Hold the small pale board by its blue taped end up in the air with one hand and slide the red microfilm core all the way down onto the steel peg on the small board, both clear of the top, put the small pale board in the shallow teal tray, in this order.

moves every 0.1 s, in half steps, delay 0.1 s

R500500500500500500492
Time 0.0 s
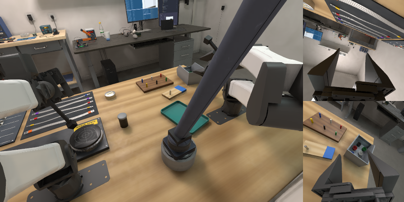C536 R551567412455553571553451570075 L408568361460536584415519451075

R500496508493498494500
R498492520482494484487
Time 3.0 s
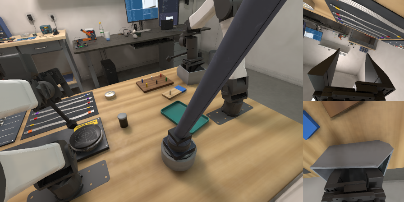C536 R546593433515598489473515595035 L408568361460536584415519451075

R501514498
R501514498499500498465
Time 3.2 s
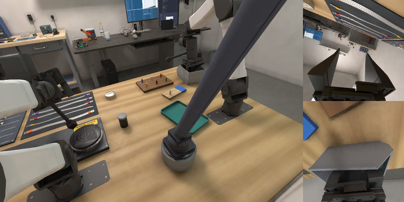C536 R546593433516598490473514595035 L408568361460536584415519451075

hold
R501512498
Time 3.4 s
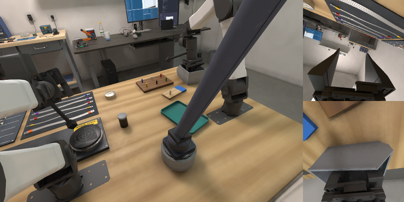C536 R546594433515598490473514595031 L408568361460536584415519451075

hold
hold
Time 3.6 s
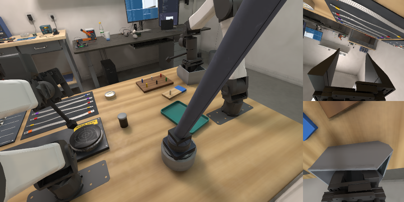C536 R546593433515598490473514595024 L408568361460536584415519451075

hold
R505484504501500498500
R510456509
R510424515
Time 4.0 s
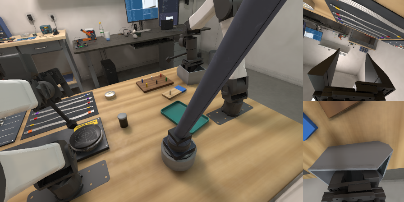C536 R546592433516598488473516595024 L408568361460536584415519451075

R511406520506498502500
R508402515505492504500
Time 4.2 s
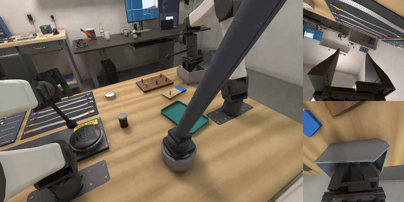C536 R547586434516598488473517595025 L408568361460536584415519451075

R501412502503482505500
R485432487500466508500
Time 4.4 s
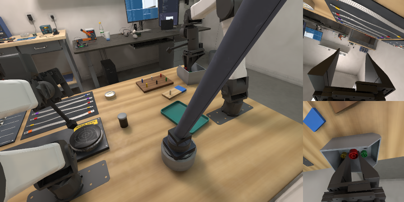C536 R547579435515598489471516594025 L408568361460536584415519451075

R474448476499450510500
R466460467499438512500
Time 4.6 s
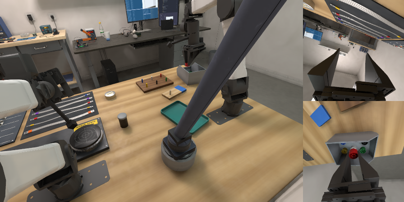C536 R546574434515598489461516591024 L408568361460536584415519451075

R465464465498434514500
R466468465498434514500
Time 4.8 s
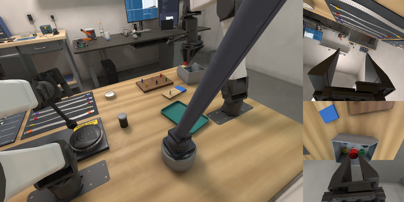C536 R543571431513599491439515578024 L408568361460536584415519451075

R466470465499432512500
R465474463499432512500
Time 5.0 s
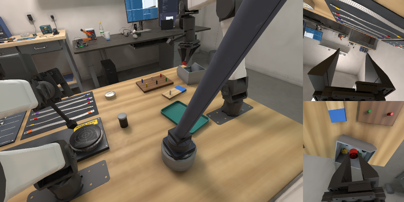C536 R540569428511599492423514562024 L408568361460536584415519451075

R465478463498432514500
R466478467498432514500
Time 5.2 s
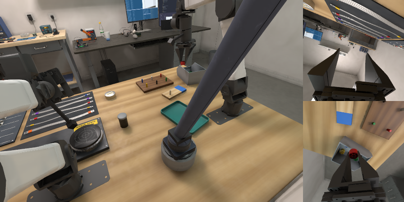C536 R537568424510599493410512542024 L408568361460536584415519451075

R465480469500432513500
R463484468500432513500
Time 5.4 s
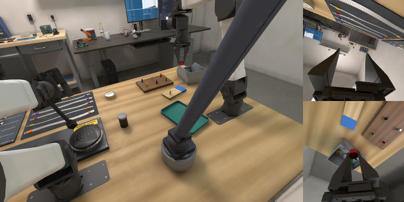C536 R534567421508599493402509520024 L408568361460536584415519451075

R464488466500432513500
R465490465498434514500
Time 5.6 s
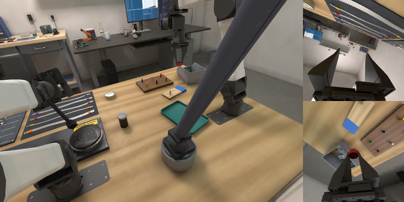C536 R531567418507600493400506497024 L408568361460536584415519451075

R466492465498434514500
R469496464499432512500
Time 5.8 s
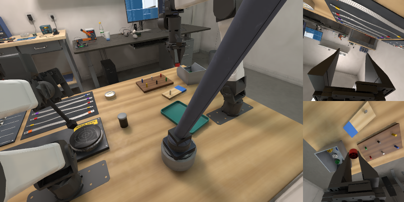C536 R528566415504600493403502476024 L408568361460536584415519451075

R468498461500430513500
R468502461500432513500
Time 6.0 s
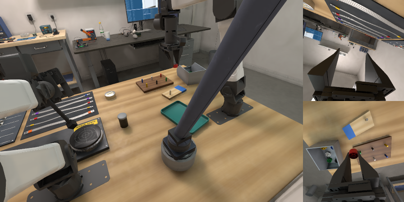C536 R525566412503600493411499454024 L408568361460536584415519451075

R468504461498432514500 L502500501498502499497
R468506461498432514500 L514500502491512503500
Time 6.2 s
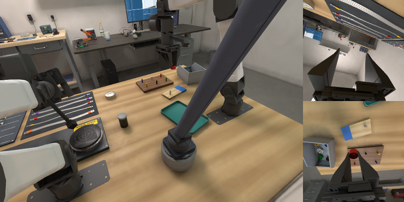C536 R522567408501600493424496435024 L408568361460536584415519452074

R465506463500432515500 L528498504481526507495
R465508463500432513500 L540494507472542510500
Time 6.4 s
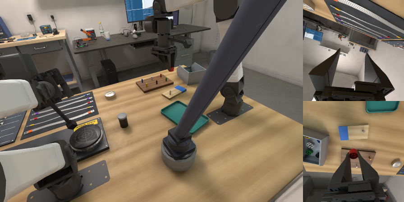C536 R519568405499600492441493420024 L410569360463539584412516454067

R466510465500432513500 L548494506469552514494
R469510464498432514500 L555496504468556516500
